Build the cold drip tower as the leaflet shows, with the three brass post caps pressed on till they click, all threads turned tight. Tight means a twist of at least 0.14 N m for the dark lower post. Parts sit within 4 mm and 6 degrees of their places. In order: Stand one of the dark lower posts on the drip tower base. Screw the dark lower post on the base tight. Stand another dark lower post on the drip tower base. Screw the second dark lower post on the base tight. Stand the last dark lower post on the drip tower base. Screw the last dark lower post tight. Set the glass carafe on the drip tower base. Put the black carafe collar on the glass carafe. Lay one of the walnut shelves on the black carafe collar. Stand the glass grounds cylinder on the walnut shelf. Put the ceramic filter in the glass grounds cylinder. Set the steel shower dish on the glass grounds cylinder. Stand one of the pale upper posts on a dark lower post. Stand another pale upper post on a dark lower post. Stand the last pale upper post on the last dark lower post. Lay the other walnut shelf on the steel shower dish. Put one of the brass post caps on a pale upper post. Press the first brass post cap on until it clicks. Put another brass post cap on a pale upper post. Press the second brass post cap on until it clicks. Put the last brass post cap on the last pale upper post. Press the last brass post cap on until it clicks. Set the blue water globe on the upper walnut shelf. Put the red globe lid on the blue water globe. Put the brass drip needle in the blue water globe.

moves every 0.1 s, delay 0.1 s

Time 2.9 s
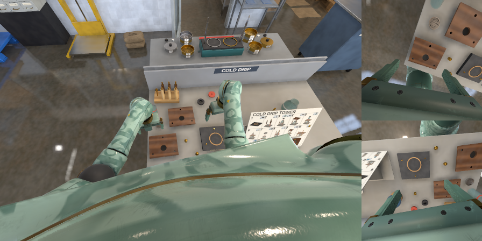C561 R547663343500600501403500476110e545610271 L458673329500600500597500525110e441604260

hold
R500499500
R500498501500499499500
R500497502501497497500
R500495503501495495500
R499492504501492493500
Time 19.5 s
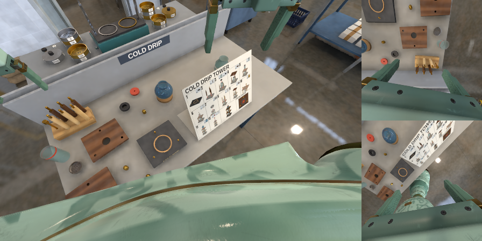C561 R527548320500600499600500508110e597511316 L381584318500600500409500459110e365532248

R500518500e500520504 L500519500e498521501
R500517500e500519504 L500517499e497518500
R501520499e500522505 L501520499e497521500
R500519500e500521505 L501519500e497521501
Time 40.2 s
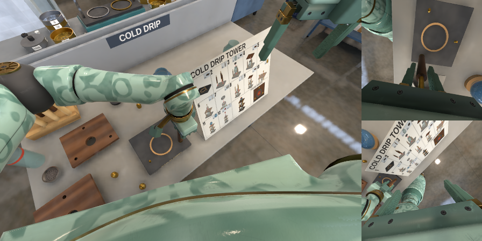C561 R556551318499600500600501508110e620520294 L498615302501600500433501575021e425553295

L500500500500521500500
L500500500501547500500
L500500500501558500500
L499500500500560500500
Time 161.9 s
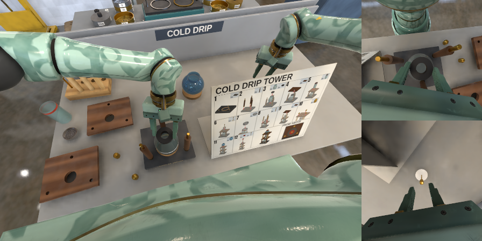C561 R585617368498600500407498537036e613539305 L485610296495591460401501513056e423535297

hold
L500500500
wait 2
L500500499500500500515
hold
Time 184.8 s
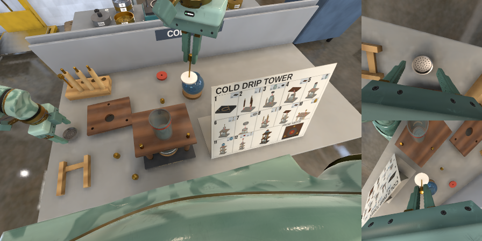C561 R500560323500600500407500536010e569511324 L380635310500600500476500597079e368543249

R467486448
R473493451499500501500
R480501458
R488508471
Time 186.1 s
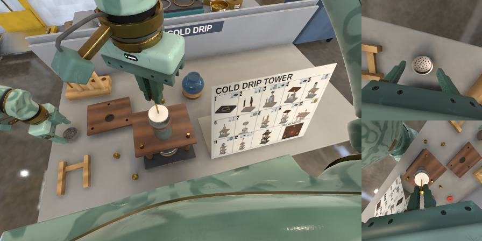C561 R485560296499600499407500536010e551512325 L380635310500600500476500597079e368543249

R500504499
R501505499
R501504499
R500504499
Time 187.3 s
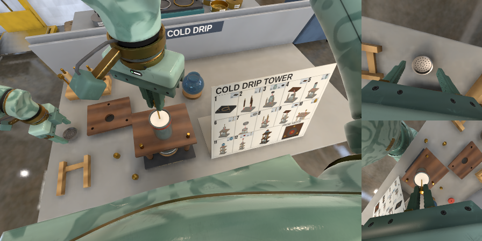C561 R485565296499600499407500536010e551515326 L380635310500600500476500597079e368543249

hold
R501507499500499499500
R501515499
R500519499501500499500
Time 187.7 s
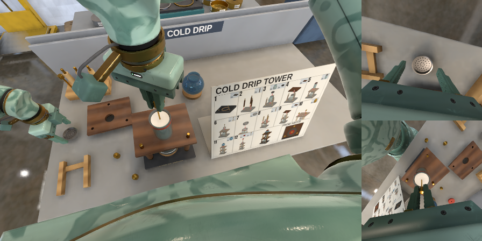C561 R485568296500600499407501535010e550517326 L380635310500600500476500597079e368543249

R500520500
R501521500
R501522500
R501522499
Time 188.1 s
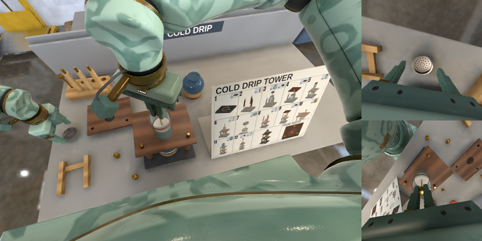C561 R485578296501600500407501536010e549522327 L380635310500600500476500597079e368543249

R500520499
R500517499
R500514500
R501508500
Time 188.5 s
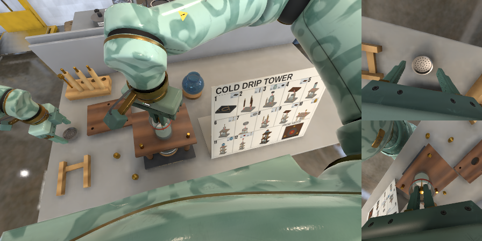C561 R485586296501600500407501536010e549527327 L380635310500600500476500597079e368543249

hold
hold
R500500499500500500510 L501506501501500500500
R500500499500500500509 L501512502
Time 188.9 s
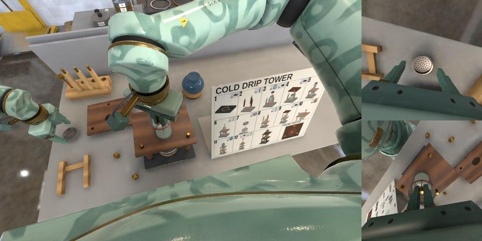C561 R485586296500600500407500536012e549527328 L380636310500600500476500597079e368543249

L501513501501500500500
L500511500501500500470
hold
L500501500
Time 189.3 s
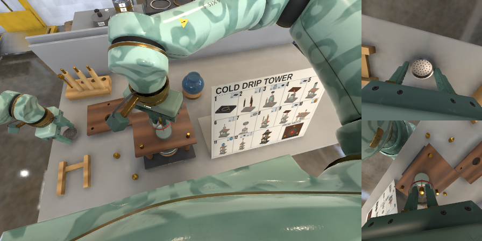C561 R485586296500600500407500536019e549527328 L380640310500600501476499597057e369546250

L500500500
R500498500
R500490500 L501500500500500500491
R501479500
R503470502
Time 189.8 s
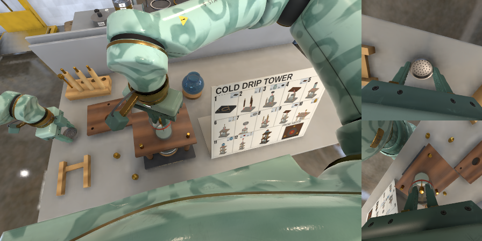C561 R485583296500600500407500536019e549524327 L380640310500600501476499597057e369546250

R508466506e511482498 L500500499
R520468515
R533473525
R543480532 L500499500e500497502
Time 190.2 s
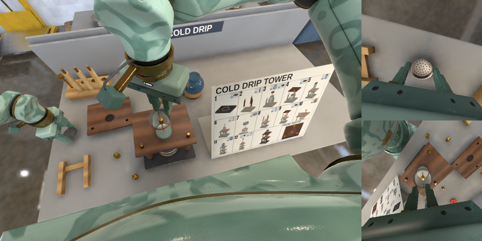C561 R491570301500600500407500536019e561517326 L380640310500600501476499597057e369546250

R547487535 L500497500
R549494537 L501489500
R550498538500500500500 L503479499500499500500
R550501537 L512466498500496500500
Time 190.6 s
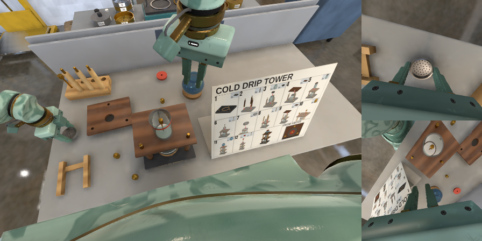C561 R511565316500600500407500536019e586515320 L380637310500600501476499597057e368542249

R550503537 L523457497500492500500
R550505538 L534455496500488500500
R550506538 L541455494499484499500
R550508538 L545457493499482499500
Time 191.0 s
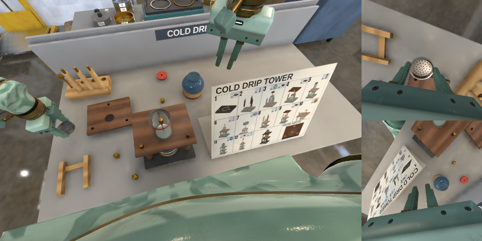C561 R531566332499600500407499536019e603517311 L391620309500600502462498593057e366535246

R550508538 L547459493499481500500
R549507537 L549461493499482500500
R548506536500500500500 L550463494499482499500e508484518
R544505532 L551464493500482499500
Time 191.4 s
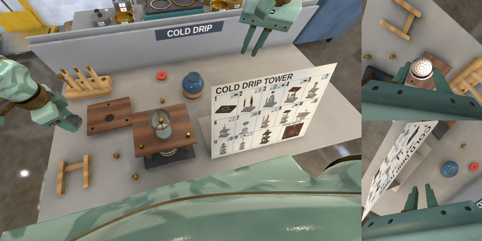C561 R552569348498600499407499536019e611520305 L411602306500600501439499579057e368529251

R537504528 L552465493500482499500
R527503520 L553466493499482499500
R517501513 L553468493499481499500
R509500507501500499500 L554469492499481500500
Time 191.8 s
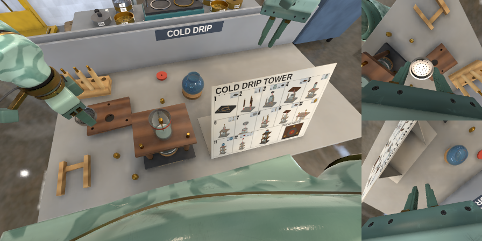C561 R566571359498600499407498536019e613521304 L433588303501600501420500560057e375523263

L555470492500482500500
L555472492500482499500
L556474492500482499500
L557477492499482499500
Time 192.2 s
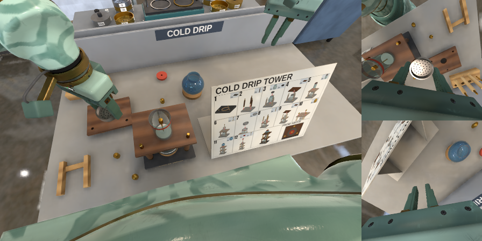C561 R567571360499600500407499535019e613521304 L457575300500600501406500535057e390518279

L556482492499483499500
L550490493500488499500
L541499494500493499500
L526507496500496499500
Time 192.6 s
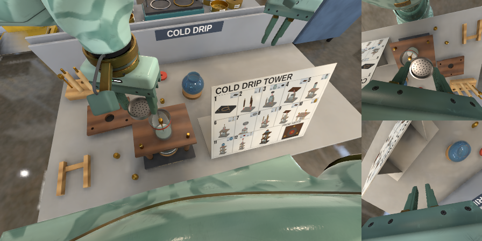C561 R567571360499600500407499535019e613521304 L479569297500600501401500515057e409516290

L513511499
L504508500
hold
L500500499
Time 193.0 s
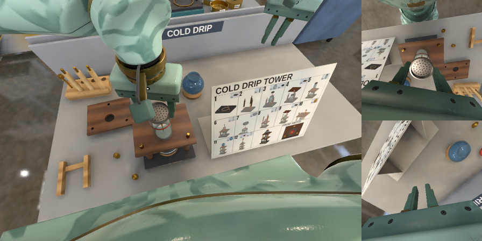C561 R567571360499600500407499535019e613521304 L485573296501600500401501512057e412518292

hold
hold
L500501500
L500503500
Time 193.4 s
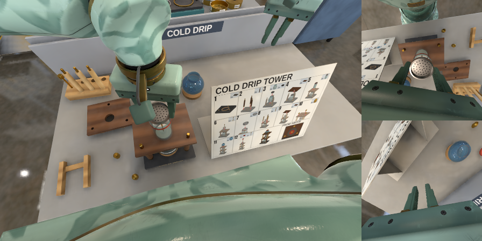C561 R567571360499600500407499535019e613521304 L485573296501600500401501512057e412519292

L500504500501500501500
L500503499
L500503499
L500504499
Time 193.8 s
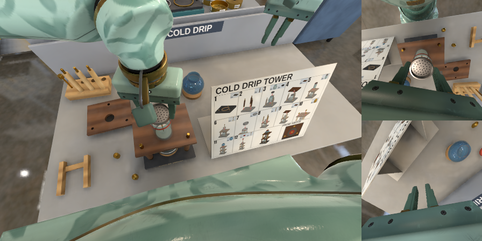C561 R567571360499600500407499536019e613521304 L485574296500600501401500512057e412519292

L500504500
L500504500
L500505499
L500505499
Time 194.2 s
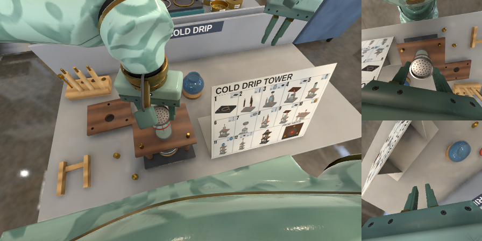C561 R567571360499600500407499536019e613521304 L485577296500600501401500512057e412521292

L500505500
L500504500
L500502499
L500499499
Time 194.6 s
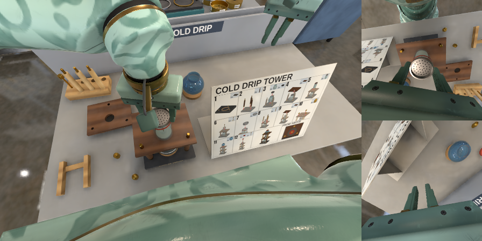C561 R567571360499600500407499535019e613521304 L485578296500600501401500512057e412521293

hold
hold
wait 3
L500500500500500500515
hold
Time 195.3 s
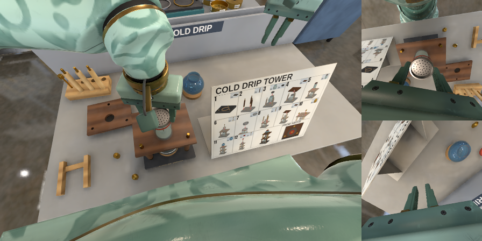C561 R567571360499600500407499535019e613521304 L485578296500600501401500512057e412521292

hold
hold
L499496499
L499486499
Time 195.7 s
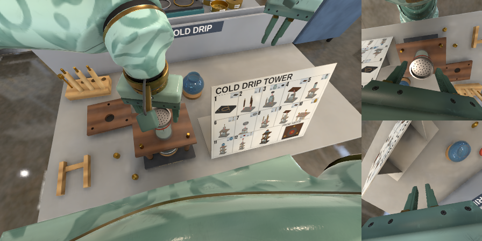C561 R567571360499600500407499535019e613521304 L485578296500600501401500512072e412521292

L497477501500501500500
L490474509500504500500
L479476518499510500468
L466482529498522501500
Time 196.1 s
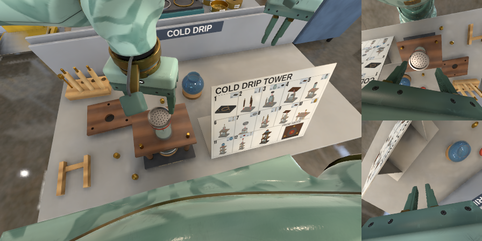C561 R567571360499600500407499535019e613521304 L480568300500600501402500520072e408514289

L456490537497532501500
L451497541497535502500
L451502542497536502500
L451505542497537503500
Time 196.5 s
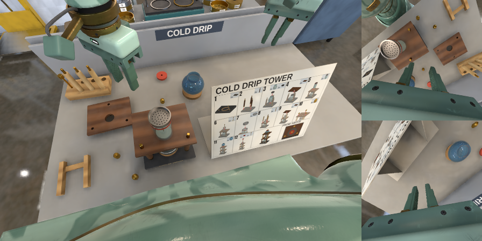C561 R567571360499600500407499535019e613521304 L460566317498600496423501564040e399510283

L450509542498537503500
L450512542499537504500
L450514542500537504500
L451516542500536504500
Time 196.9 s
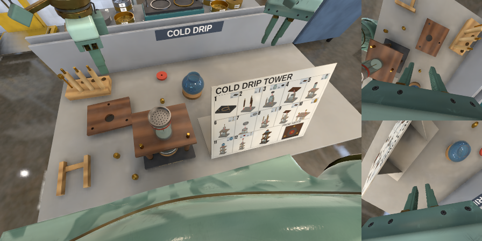C561 R567571360499600500407499535019e613521304 L438570336491600497468500595040e398509282

L452519542500536504500
L453521542501537505500
L454524542502537505500
L455528541502537504500
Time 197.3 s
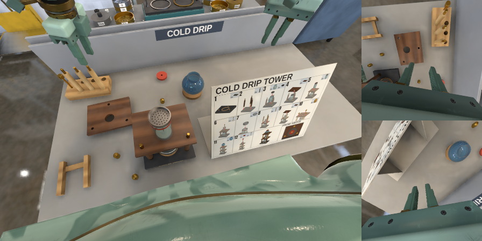C561 R567571360499600500407499535019e613521304 L418579354485599503521500598040e400515285

L459531538502535504500
L466532532502528504500
L475531524502519503500
L486526514502510501500
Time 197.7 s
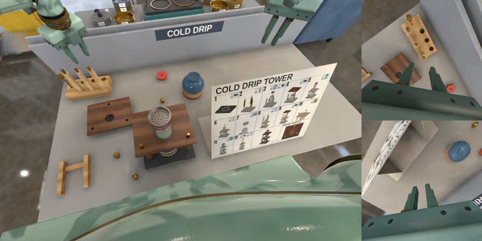C561 R567571360499600500407499535019e613521304 L402592367484598511558500581040e405527290

L494519506501503501500
hold
L501503500
L501500500
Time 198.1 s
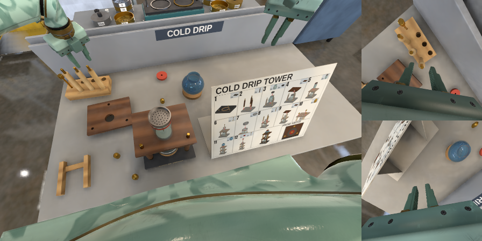C561 R567571360499600500407499535019e613521304 L401597369484598512560500580040e406531291

hold
hold
L501507500
L501515500
L501523500
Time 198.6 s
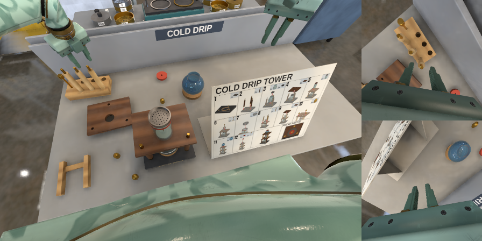C561 R567571360499600500407499535019e613521304 L401599369484598512560500580040e407533291

L501527500501500500500
L501528500
L500526500
L500521500
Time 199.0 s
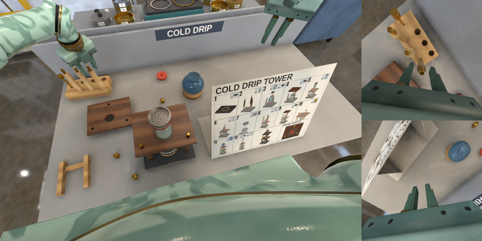C561 R567571360499600500407499535019e613521304 L401611369484598513560499580040e410541292

L500514499500500500460
L500507499
hold
hold
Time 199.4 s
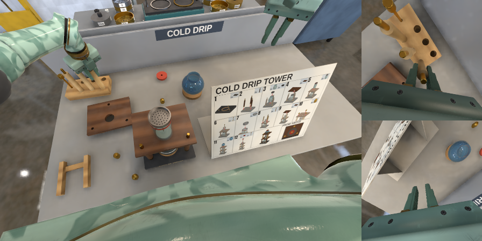C561 R567571360499600500407499535019e613521304 L401616370484598513560499580021e411543293

L500499500
L500491500
L500480500
L500470499
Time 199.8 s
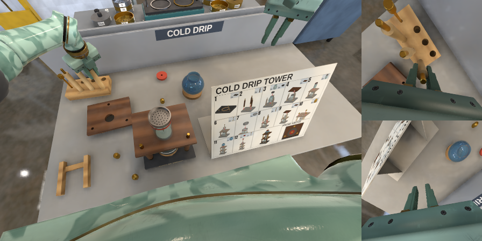C561 R567571360499600500407499536019e613521304 L401612369484598513560499580021e410541292

L500464499
L503462500
L509461500500499500500
L524462497500491500500
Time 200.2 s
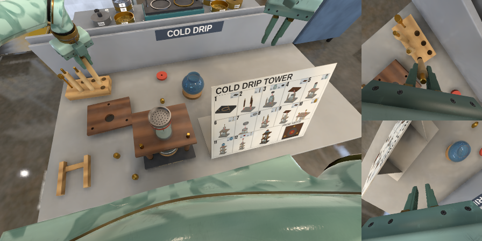C561 R567571360499600500407499536019e613521304 L403597370484598513560499580021e407530291

L539463494500482500500
L551466490500476500500
L556470486500472500500
L557473481499470499500
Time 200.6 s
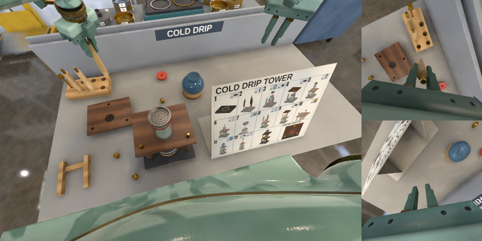C561 R567571360499600500407499535019e613521304 L423582366480598508530499595021e414520293

L558475478499469499500
L558478474500469500500
L557479471500469500500
L555481467500469499500
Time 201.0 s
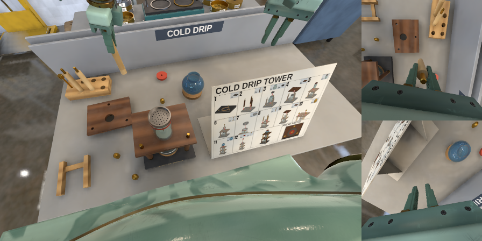C561 R567571360499600500407499535019e613521304 L448572355479598498484499599021e424512294

L555482464500470499500
L553484461499470499500
L552485458499469499500e509495499
L549488454499469499500
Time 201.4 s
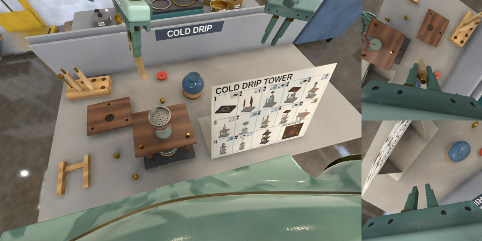C561 R567571360499600500407499535019e613521304 L470565339483598489442499582021e429507293

L547490452499469499500
L544492449499469499500
L542494446499469499500
L539498444499470500500
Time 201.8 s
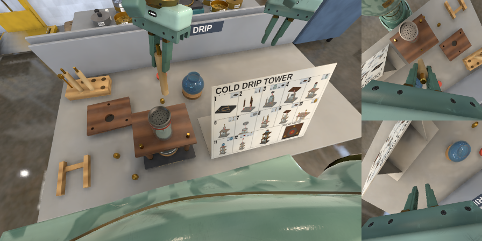C561 R567571360499600500407499535019e613521304 L490562317490598483412499547021e431508294

L535502444499471500500e503518506
L528507448499477499500e502523507
L521512456499484499500e503522506
L513515470499492499500e503520505
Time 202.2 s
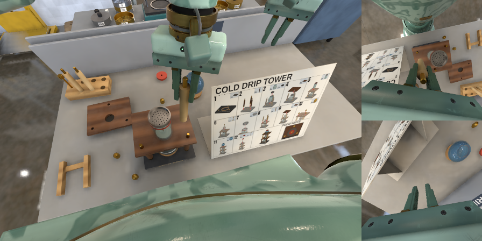C561 R567571360499600500407499535019e613521304 L502565296496598481401499515021e432516296

L507514484
L503509494
hold
L500500499
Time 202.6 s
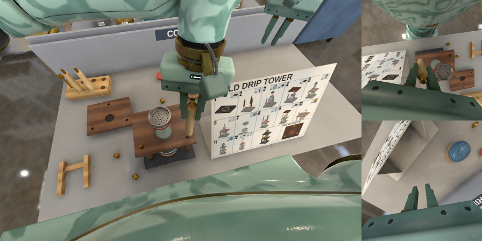C561 R567571360499600500407499535019e613521304 L504569292497598480401500513021e433520297

hold
hold
L500501500
L500503500
L500503500501500500500
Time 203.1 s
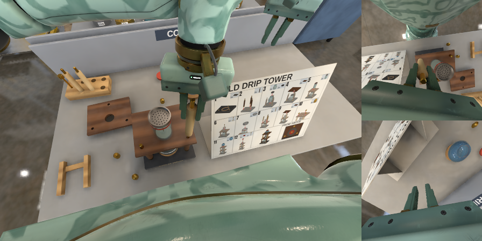C561 R567571360499600500407499536019e613521304 L504570292498598480401500513021e433520297

L500503501
L500503501
L500503500
L500504499
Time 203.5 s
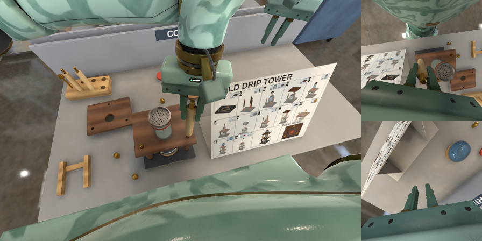C561 R567571360499600500407499536019e613521304 L504571292498598480401500513021e433521297

L500504499
L500504500
L500505500
L500505499
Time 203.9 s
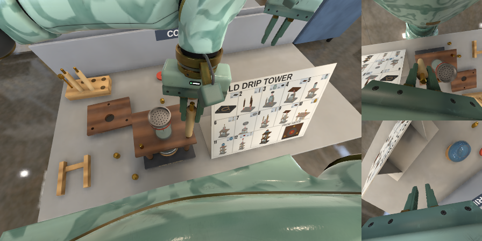C561 R567571360499600500407499535019e613521304 L504573293498598480401500513021e433522297

L500505499
L500504500
L500504500
L500504499
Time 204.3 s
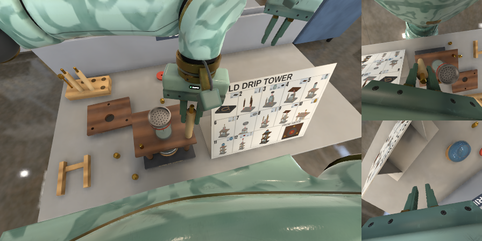C561 R567571360499600500407499535019e613521304 L504575293498598480401500513021e433523298

L500505499
L500505499
L500504499
L500502500
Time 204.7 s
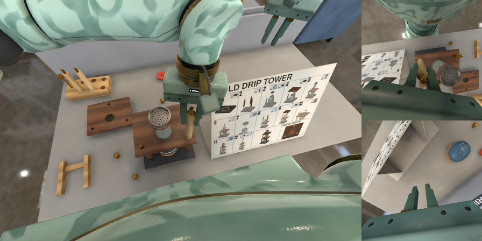C561 R567571360499600500407499535019e613521304 L504578292498598480401500513021e433525298

L500501500
hold
L500500500
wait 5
L500500499500500500513
